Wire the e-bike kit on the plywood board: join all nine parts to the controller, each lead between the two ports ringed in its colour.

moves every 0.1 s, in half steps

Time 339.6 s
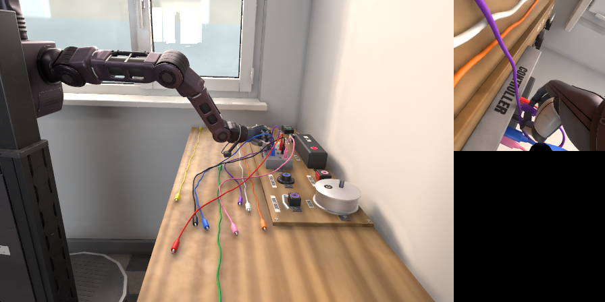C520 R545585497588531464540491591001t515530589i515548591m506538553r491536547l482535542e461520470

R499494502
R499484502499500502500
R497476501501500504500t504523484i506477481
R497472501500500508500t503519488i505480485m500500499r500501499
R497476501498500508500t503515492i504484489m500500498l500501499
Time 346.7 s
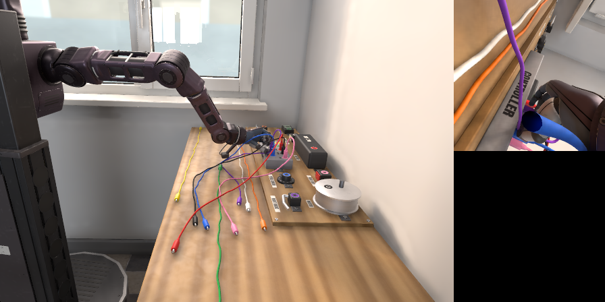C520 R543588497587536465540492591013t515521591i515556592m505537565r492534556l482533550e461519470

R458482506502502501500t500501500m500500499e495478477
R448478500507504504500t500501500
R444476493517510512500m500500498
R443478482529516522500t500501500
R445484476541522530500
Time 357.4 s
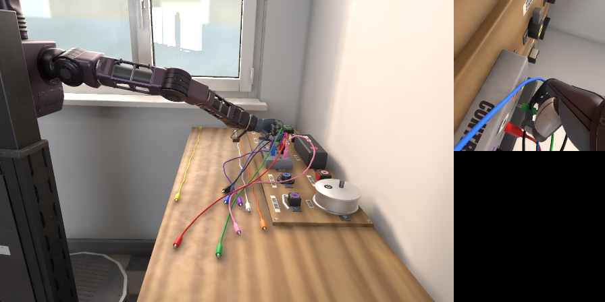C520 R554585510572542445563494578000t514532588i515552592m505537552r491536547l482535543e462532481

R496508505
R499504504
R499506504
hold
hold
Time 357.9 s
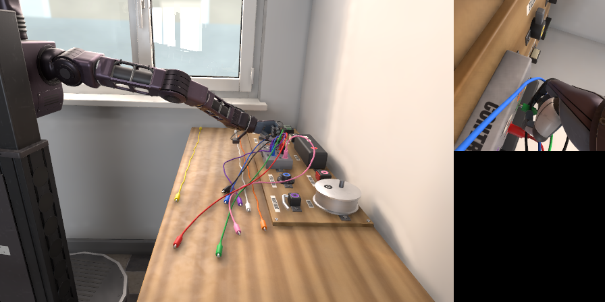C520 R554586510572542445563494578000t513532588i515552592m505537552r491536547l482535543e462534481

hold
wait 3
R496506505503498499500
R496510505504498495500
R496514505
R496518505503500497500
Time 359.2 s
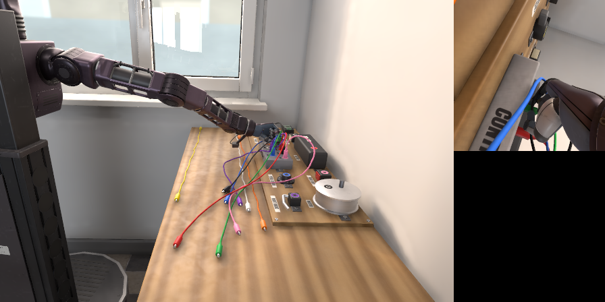C520 R554589510574540446563489577000t511533587i515552592m505538552r491536547l482535543e461537482

hold
R498512506498498506500
R500506506496498507500
R500502506
R501500504497498503500
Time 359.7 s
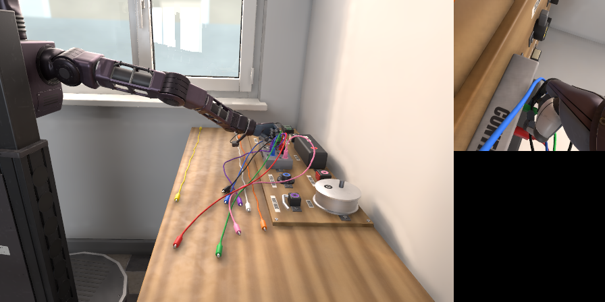C520 R554588510573541445563491577000t512532587i515552592m505538552r491536547l482535543e461536482

hold
hold
R499502504
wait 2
R499500504t506521486i506474480m500500501r500500501
Rt504510495i503484490m500499504r500499503l500500501
Rt502496501i500498498m500498507r500498507l501499504
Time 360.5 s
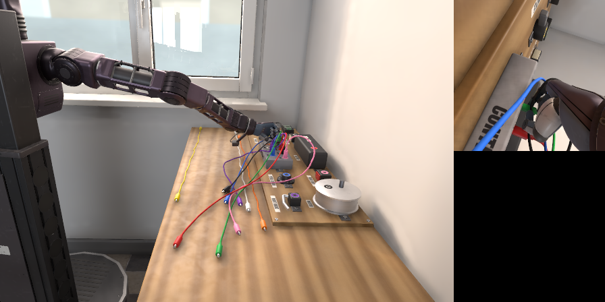C520 R554588510573541445563492578000t513532588i516552592m505537555r491535549l482535543e461535481

R498500506t502491503i499504500m500500505r500499505l501498506
R496502507t501490503i498505499m500500507
R491500510t501491503i499505500m500501507r500500502
R481492515i499504500m500501507
R476482518t500499500r500500502l500500501
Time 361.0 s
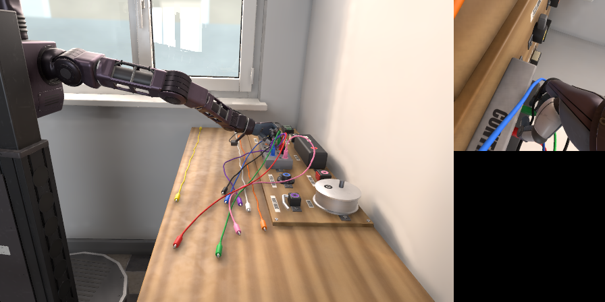C520 R552588511573541445563492577013t515521591i514557592m505536564r491534554l482533549e461535481

R476466518t500501499i500500499m500501501r500500502
R478454516t500507498i501494498m500500498r501500500
R479440512t501512495i502488495m500500497r500500498l500500498
R477434505t501515494i502486494m500500497l501500498
R469438499t501510497i502492497m500500497r500500498
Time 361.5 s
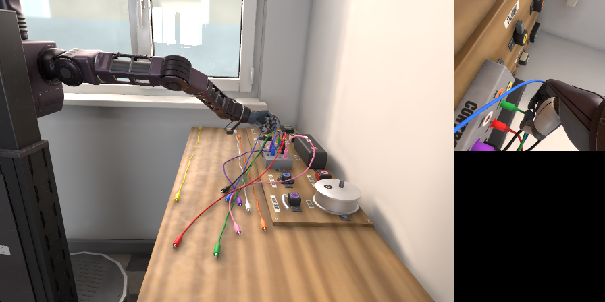C520 R548578513573541445563492578000t515531587i516547587m505536561r492534553l482533548e462523478

R458444495t500502500i500499501m500500497r500500498l501500498
R444456493t500498502i499502503m500500497r500500498
R434464490t500498502m500500497r500500498l500500498
R432472489i500501502m500500497r500500498l500500498
R438476489m500501499r500500498
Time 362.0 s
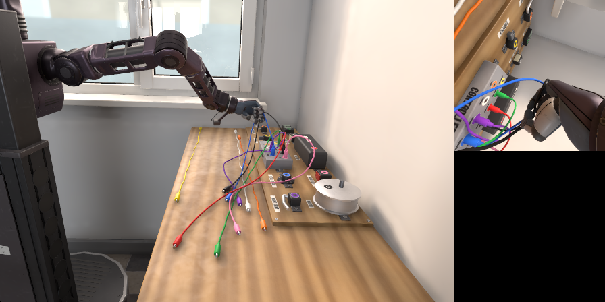C520 R534568510573541445562492578000t515532588i516546590m505535555r492534550l482533545e460507473

R452480491t500499501m500502500r500501499l500501499
R466486494i499500501m500502502l500501501
R480492498t499499501m500501502r500501501
R490498499m500500503r500500502l500500502
Rr500500502l500500502
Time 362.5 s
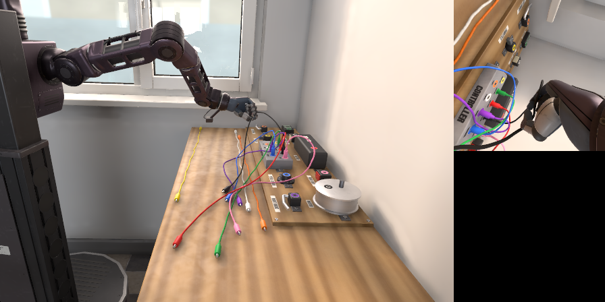C520 R529565509573541446562492578000t515531589i516546591m505537558r492535551l482534546e459501472

Rm500500502r500499502
Rm500500502
Rr500500502l500500501
Ri500500501
Rm500500501
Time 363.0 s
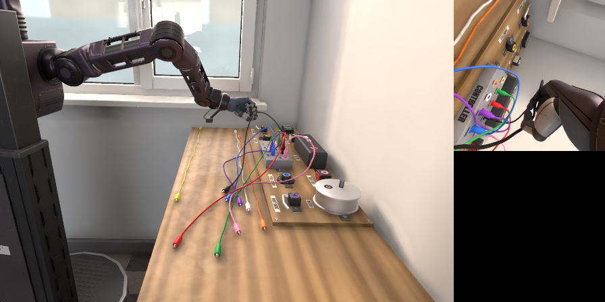C520 R529565509573541445562492578000t515531590i516546591m505536560r492534554l482534548e459501471

hold
Rt500500501
R492500498505502504500t500496505i499504504m500500501l500500501
R485500495510504507500t499484511i497518511r500499501
R473502492520508517500t498472513i497528512m500500502r500500501
R464504487528512525500t498471509i498527507r500500501l501499501
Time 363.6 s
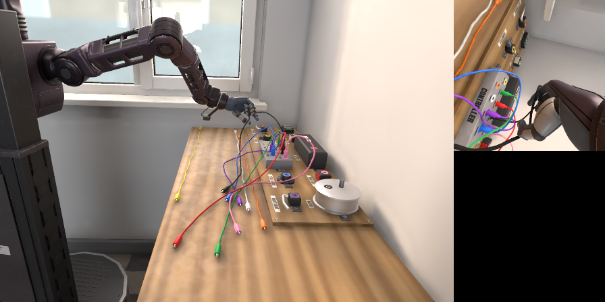C520 R525566508568551447566490575027t513512602i512568604m506536562r492534555l482534549e458499470

R455506482534514532500i500518502
R452508481539516535500t499490500i500509500
R452508481541516536500t500495500i500505500
R452510481539516535500i500503500
R454514479538516533500t500497500
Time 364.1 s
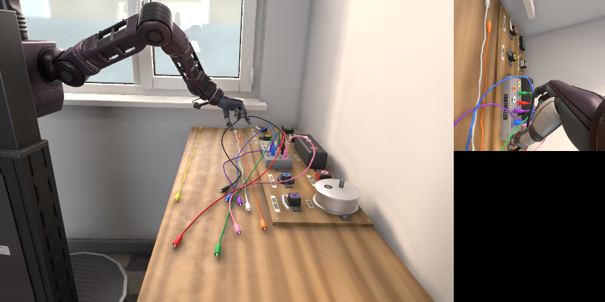C520 R513570503542582462578489562049t513498604i512582605m505536562r492534555l483533550e453491462

R456520480536516532500
R459526483533514529500
R461534484531512529500
R465540485530512526500
R465542485528512525500i501500500
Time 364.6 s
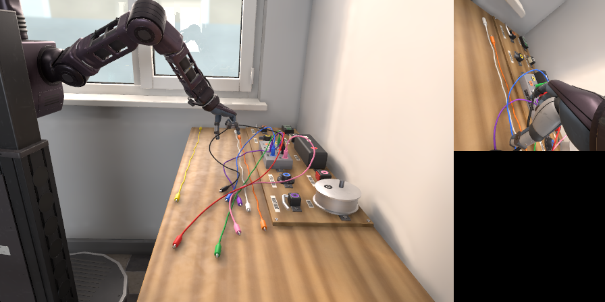C520 R504577500519596481586493551050t513497604i512582605m505536562r492534555l483533550e449490454

R466542487526510525500t500500499i500499500
R467540485526510523500
R474532490521508519500i500499500
R482522492513506512500
R489510496506502506500
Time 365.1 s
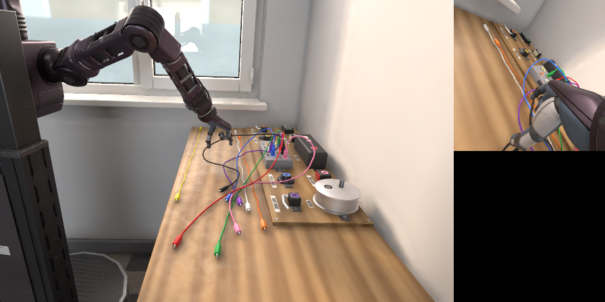C520 R497586497501600499590500543049t513498603i512581604m505536562r492534555l483533550e448494449

R494504500
R496500501502500501500i501499500
R497500501
Rt500500501
hold
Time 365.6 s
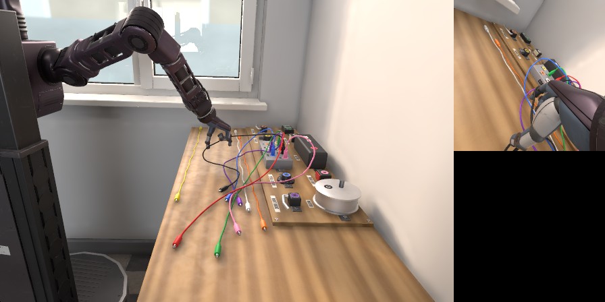C520 R497586497500600501590500543049t513497604i513581604m505536562r492534555l483533550e448495448

hold
hold
hold
R497500501498500499500
R501496498494500498500
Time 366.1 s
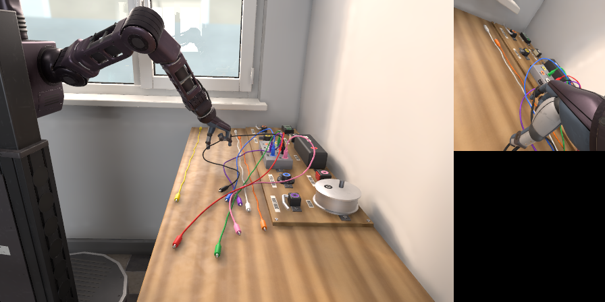C520 R497586497500600500590500543048t513497604i513581604m505536562r492534555l483533550e448495448

R502490492489500495500
R507480483480500490500i500500501
R509474478474500488500
R510468476471500487500
R510462480471500487500
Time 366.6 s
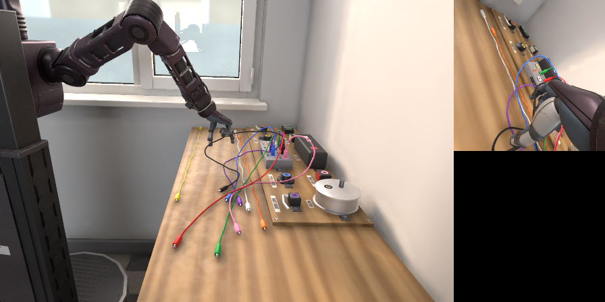C520 R499582492508599484590500543048t513498604i513581605m505536562r492534555l483533550e447489451

R509458486476500488500i500500499
R505458491482500492500
R502466494487500494500
R501476496491500495500
R500488500
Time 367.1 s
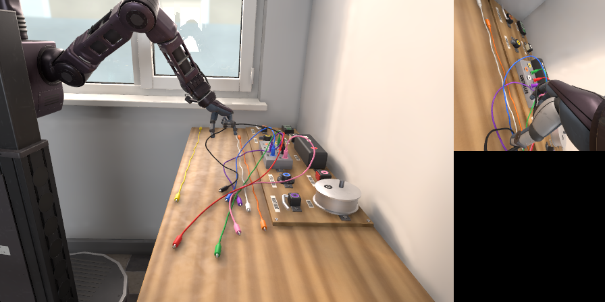C520 R501573489515594470590500543048t513498604i513581604m505536562r492534555l483533550e445483455

R500494500498500499500
hold
R497498501
hold
hold
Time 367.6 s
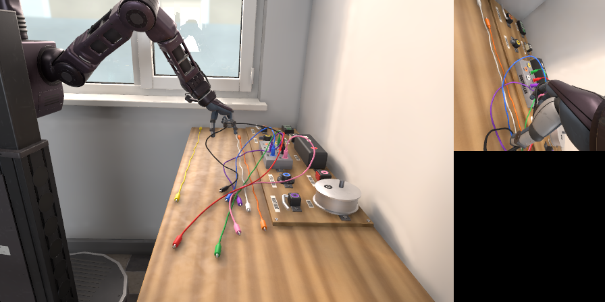C520 R501573489515594469590500543048t513498604i513581604m505536562r492534555l483533550e445482455

hold
R499498502502508501500
R500498500506518500500
R500498500511534499500
R500496500515546500500
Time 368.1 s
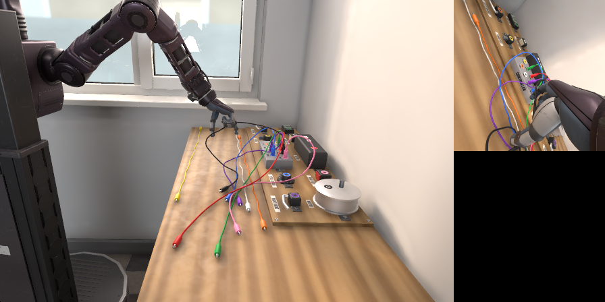C520 R501572489510596472596498529048t513498604i513581604m505536562r492534555l483533550e445483455

R500496500516556501500
R500496500518560502500
R498496499520562502500
R500492500519558500500
R499480502516550501500
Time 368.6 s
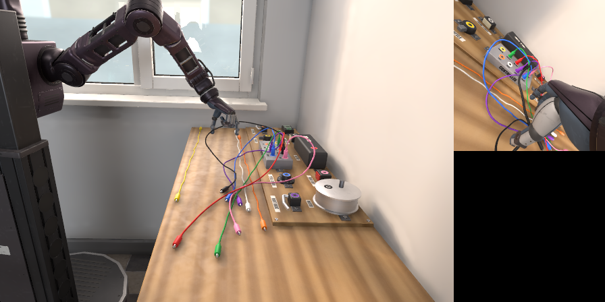C520 R501571489499599486598498480048t513498604i513581604m505536562r492534555l483533550e447485456

R499468504510536501500
R498452506506522500500
R496444507
R498452506
R499466504500500500500
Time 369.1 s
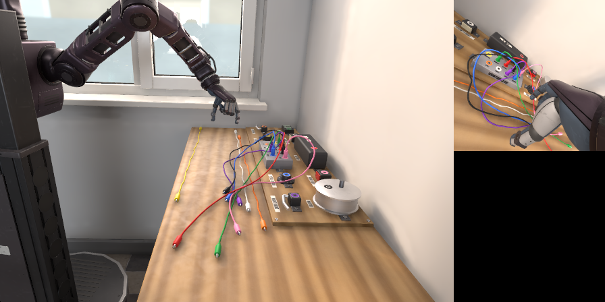C520 R501561490497599490594500467048t513498604i513581604m505536562r492534555l483533550e445482455

R499482504
hold
hold
R497498501
hold
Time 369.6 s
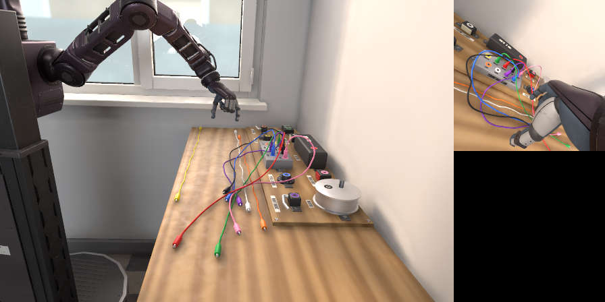C520 R501559490497599490594500467048t513498604i513581604m505536562r492534555l483533550e444481455

hold
hold
hold
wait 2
R497490501
R497480501
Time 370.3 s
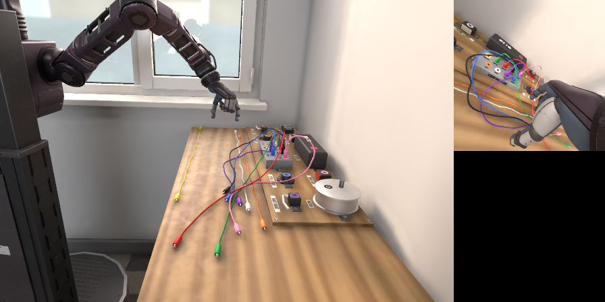C520 R501559490497599490594500467048t513498604i513581604m505536562r492534555l483533550e444481455

R497466501
R497458501
R498460499
R499468502
R499482502
